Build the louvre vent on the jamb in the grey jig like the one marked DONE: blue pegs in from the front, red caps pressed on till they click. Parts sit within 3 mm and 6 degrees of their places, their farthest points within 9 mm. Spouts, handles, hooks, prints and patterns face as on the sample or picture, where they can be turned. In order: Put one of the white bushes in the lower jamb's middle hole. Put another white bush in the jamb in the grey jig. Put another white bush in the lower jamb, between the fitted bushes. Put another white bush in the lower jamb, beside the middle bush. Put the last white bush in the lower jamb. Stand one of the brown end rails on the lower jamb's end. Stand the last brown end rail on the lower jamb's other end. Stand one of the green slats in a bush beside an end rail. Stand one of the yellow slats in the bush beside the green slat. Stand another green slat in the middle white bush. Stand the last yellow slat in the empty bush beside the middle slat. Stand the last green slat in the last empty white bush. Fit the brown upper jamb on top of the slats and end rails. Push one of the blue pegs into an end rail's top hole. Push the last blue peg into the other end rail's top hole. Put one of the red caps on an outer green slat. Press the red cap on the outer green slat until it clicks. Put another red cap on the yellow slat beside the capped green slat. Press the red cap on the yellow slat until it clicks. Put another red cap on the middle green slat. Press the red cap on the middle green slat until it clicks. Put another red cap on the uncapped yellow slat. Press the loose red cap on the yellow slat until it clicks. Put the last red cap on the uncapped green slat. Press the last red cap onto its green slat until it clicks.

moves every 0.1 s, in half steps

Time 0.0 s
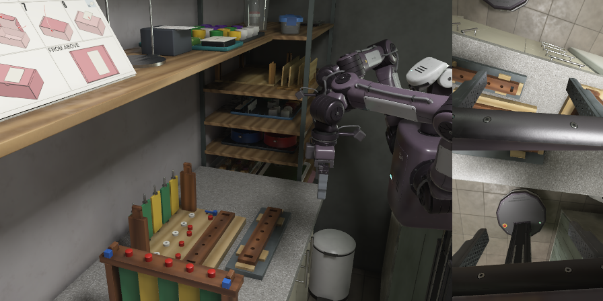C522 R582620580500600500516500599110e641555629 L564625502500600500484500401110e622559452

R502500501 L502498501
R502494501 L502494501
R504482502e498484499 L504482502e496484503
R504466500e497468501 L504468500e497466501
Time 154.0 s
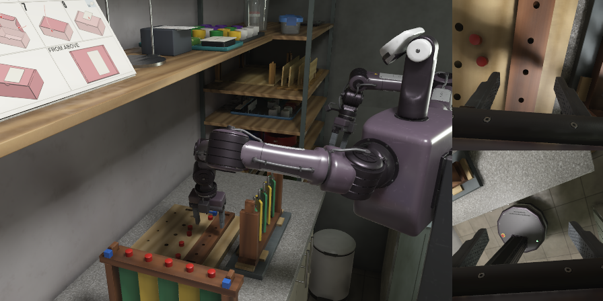C522 R609650632476595483559529576110e692581609 L487684549506598520595500469074e502585469

L498526499500516500500
L501512498
L502504496502502501500
hold
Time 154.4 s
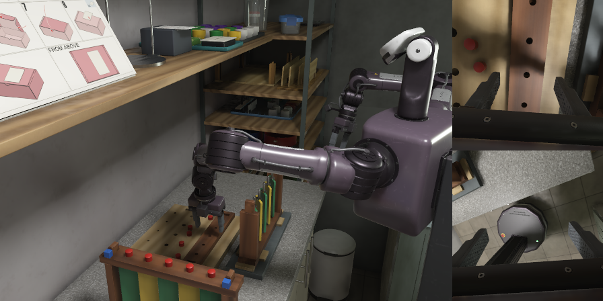C522 R609650632476595483559529576110e692581609 L487687550507598520593500464074e502586471

hold
L501510498
L500522500
L500534500
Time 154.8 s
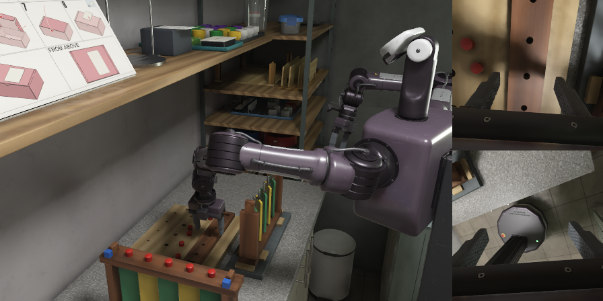C522 R609650632476595483559529576110e692581609 L486690550507598520593500464074e502587471

L498540499e498536517
L499536497e498534513
L499526497e498522508
L501512498500500500500
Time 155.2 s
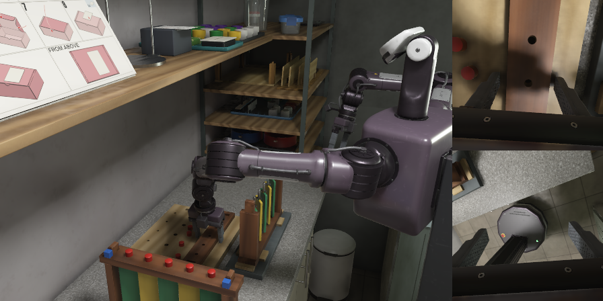C522 R609650632476595483559529576110e692580609 L486697550507598520593500464074e501593473

L502502496
hold
L501498498500500500460
L501498498500500500460
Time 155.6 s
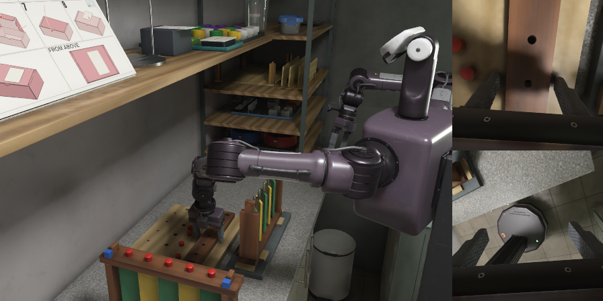C522 R609650632476595483559529576110e692580609 L486698550507598519593500464074e501593473

L502498496500500500460
hold
L499498497500500500460
L499498497500500500490
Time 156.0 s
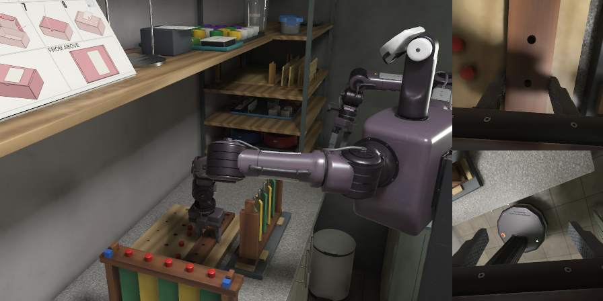C522 R609650632476595483559529576110e692580609 L486698550507598519593500464056e501593473

L501498498500500500490
L501498498500500500490
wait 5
L501484498
L503464499
L507436504
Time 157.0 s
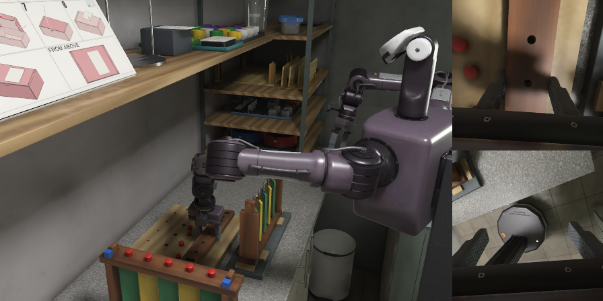C522 R609650632476596483559529576110e692580609 L486694550507598519593500464056e502592472

L513414509
L522404520
L529404528
L532406531500500500500
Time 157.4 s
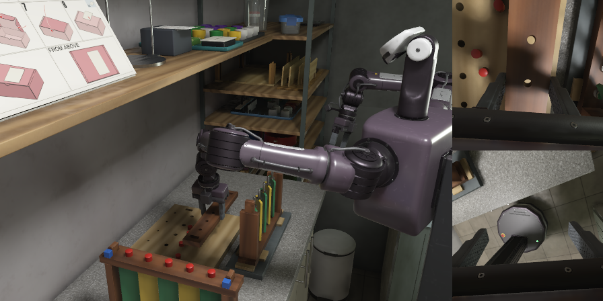C522 R609650632476595483559529576110e692580609 L490675554507598519593500464056e503583472

L532408531
L532408531e515456528
L534406530
L541408525
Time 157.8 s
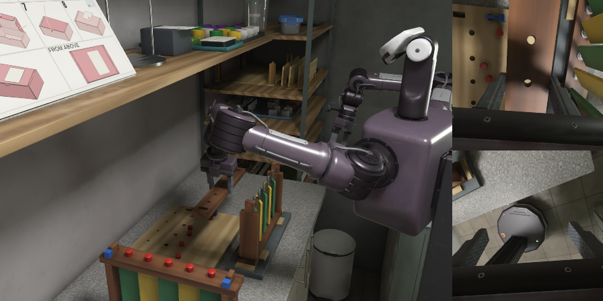C522 R609650632476595483559529576110e692581609 L496657561507598519594500465056e506574476

L551416518
L570434503e520456505
L584452488e517460493
L591474473e506480483
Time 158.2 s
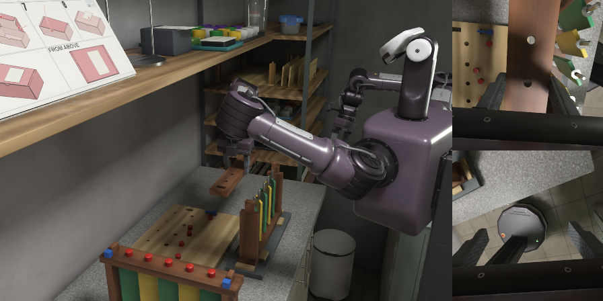C522 R609650632476595483559529576110e692581609 L512640564507598519594500465056e509565475

L591490464
L579500465
L560504474
L535510484
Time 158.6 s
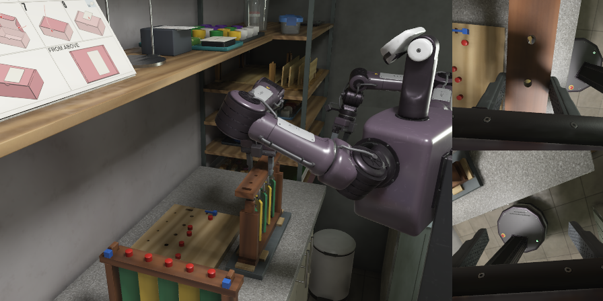C522 R609650632476595483559529576110e692580609 L530639558507598519594500465056e509565471

L515512492
L504510495
L500506496
hold
